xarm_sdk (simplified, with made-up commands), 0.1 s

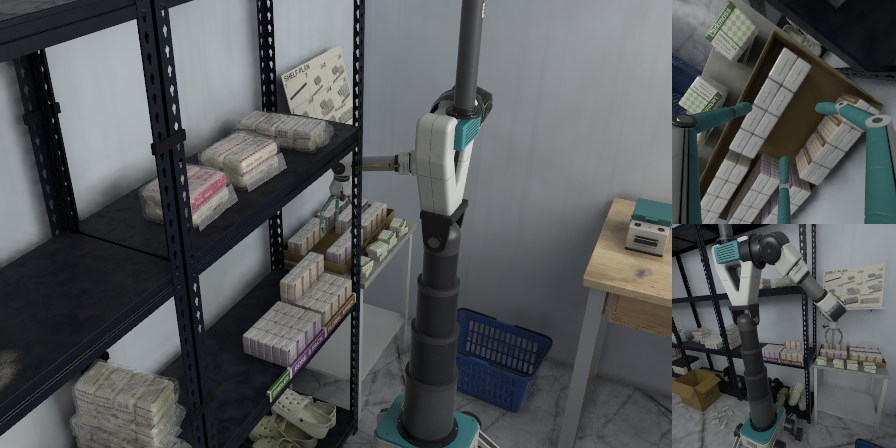R 542 -410 792, 8 1 -100, 100 4 8, 101, tips 0 -57 199, 49 28 199, -49 29 200. Base. Camera -549 1662 2117, 41 -77 -49, -88 -47 0
arm.set_servo_cartesian([541.9, -409.8, 791.7, 175.6, -0.2, 92.0])
arm.set_gripper_position(489)
arm.move_thumb(0.0, -57.0, 199.3)
arm.move_index(48.7, 28.5, 199.3)
arm.move_middle(-48.9, 28.6, 199.6)
base.move(0.0, 0.0, 0.0)

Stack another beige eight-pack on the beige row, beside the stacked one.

arm.set_servo_cartesian([612.4, -410.0, 790.3, 162.3, -0.1, 92.1])
arm.set_gripper_position(490)
arm.move_thumb(0.0, -57.2, 199.3)
arm.move_index(49.0, 28.7, 199.3)
arm.move_middle(-48.8, 28.7, 199.5)
base.move(0.1, 0.0, 0.0)
